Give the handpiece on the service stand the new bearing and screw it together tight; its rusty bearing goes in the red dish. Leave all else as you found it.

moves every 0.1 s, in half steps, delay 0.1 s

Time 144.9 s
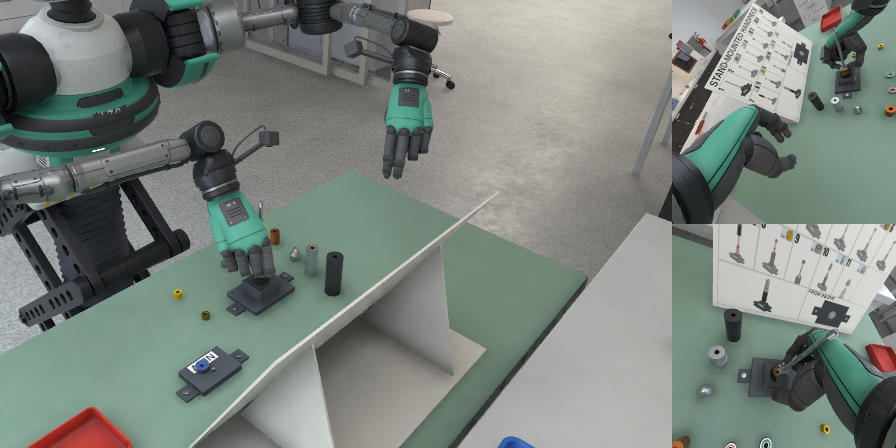C534 R477654447517597517546507412009t517528606i518560608m507543574r490540566l478539559e388605411 L530625486500600500509500600027t515474624i524432626m507433625r490460566l478461560e495585582

Rt503523489i505481486r500500497l501500497
Rt503524487i505478484m500500497l501501497
Rt503525486i505476483m500500497r500500497l501501498
R500500500m500500497r500500497l501501498
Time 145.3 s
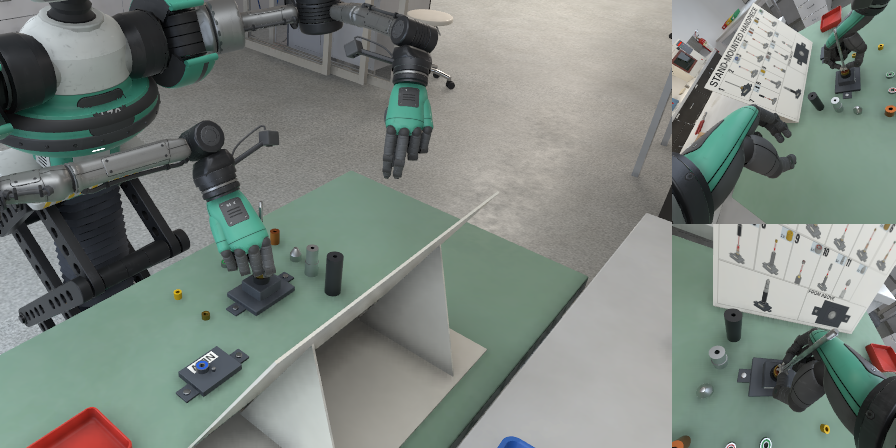C534 R477654448517597517547507412006t517531606i518560608m507543571r491540563l479539556e388605411 L529624486500600500509500600027t515474624i524432626m507433625r490460566l478461560e495585582

Ri506475482m500500497l500500498
R500500500500496500500t504524484m500500497r499500497l500500498
R502498500500468500500
R502494500500438500500i506475481m500500497r500501497l500501498
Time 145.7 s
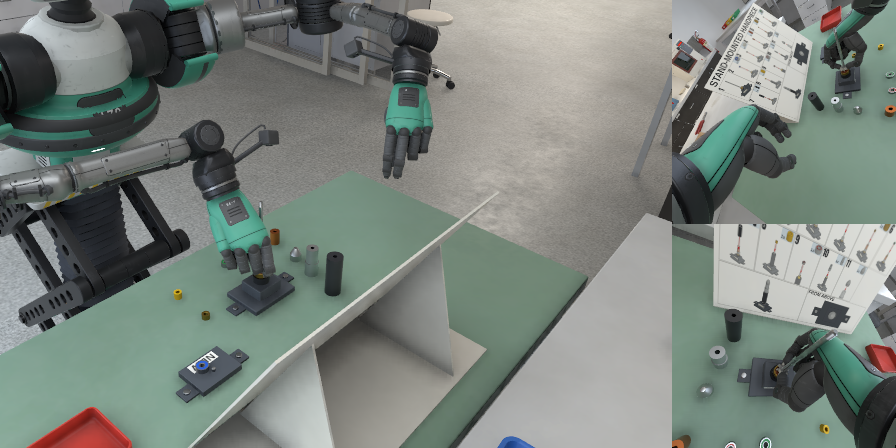C534 R477653448517597517550507414005t517532607i518561609m507543567r490540559l479540554e386604410 L529625486500600500509500600027t515474624i524432626m507433625r490460566l478461560e495585582

R502492498502422500500
R504488498502418500500
R504486500500418500500t502523485i506474480m500501498r499501499l500501499
R504484500500420498500
